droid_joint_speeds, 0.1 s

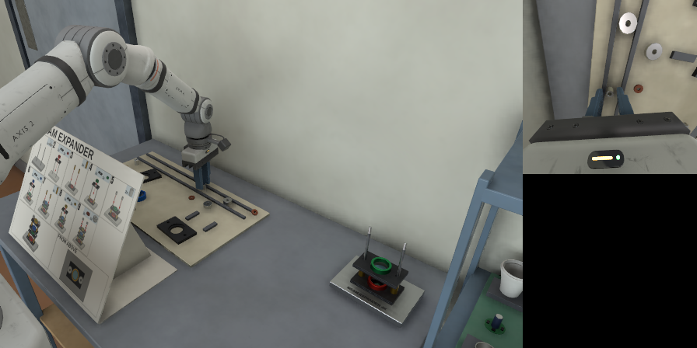R joints -18 65 64 0 51 94, 715 210 31, 0 0 -100, -97 -24 0, 25. Torso joints 558. Base. Camera 93 -557 629, 65 57 -51, 66 -75 0

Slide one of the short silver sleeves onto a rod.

[0.00, 0.00, 0.00, 0.00, 0.00, 0.00, 1.00, 0.000, 0.000, 0.000, 0.00]
